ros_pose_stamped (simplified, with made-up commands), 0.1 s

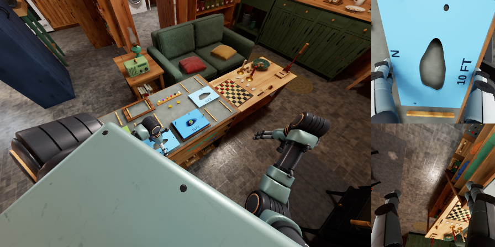R 544 -196 176, 16 0 -99, 0 100 0, 126, tips 0 -75 146, 12 74 147, -12 74 147. L 282 338 19, 1 1 -100, -41 -91 -1, 126, tips 0 84 141, 12 -83 141, -12 -83 142. Base. Head 32 58. Camera 111 37 757, 45 28 -85, 53 -85 0
right_pose: {position: {x: 0.5436, y: -0.1957, z: 0.1762}, orientation: {x: 0.000, y: 0.997, z: 0.000, w: 0.078}}
right_gripper: {position: 0.1261}
right_thumb: {thumb_x: 0.0000, thumb_y: -0.0749, thumb_z: 0.1456}
right_index: {index_x: 0.0115, index_y: 0.0737, index_z: 0.1467}
right_middle: {middle_x: -0.0115, middle_y: 0.0737, middle_z: 0.1467}
left_pose: {position: {x: 0.2817, y: 0.3378, z: 0.0190}, orientation: {x: -0.978, y: 0.207, z: -0.003, w: 0.006}}
left_gripper: {position: 0.1261}
left_thumb: {thumb_x: 0.0000, thumb_y: 0.0838, thumb_z: 0.1406}
left_index: {index_x: 0.0115, index_y: -0.0830, index_z: 0.1414}
left_middle: {middle_x: -0.0115, middle_y: -0.0832, middle_z: 0.1418}
base: {forward: 0.0000, left: 0.0000, turn_left: 0.000}
head: {pan: 0.560, tilt: 1.014}

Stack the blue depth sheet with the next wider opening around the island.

right_index: {index_x: 0.0115, index_y: 0.0736, index_z: 0.1468}
right_middle: {middle_x: -0.0115, middle_y: 0.0736, middle_z: 0.1468}
left_pose: {position: {x: 0.2815, y: 0.3381, z: 0.0186}, orientation: {x: -0.978, y: 0.207, z: -0.002, w: 0.006}}
left_thumb: {thumb_x: 0.0000, thumb_y: 0.0735, thumb_z: 0.1453}
left_index: {index_x: 0.0115, index_y: -0.0765, index_z: 0.1448}
left_middle: {middle_x: -0.0115, middle_y: -0.0754, middle_z: 0.1453}
base: {forward: 0.0002, left: -0.0001, turn_left: 0.000}
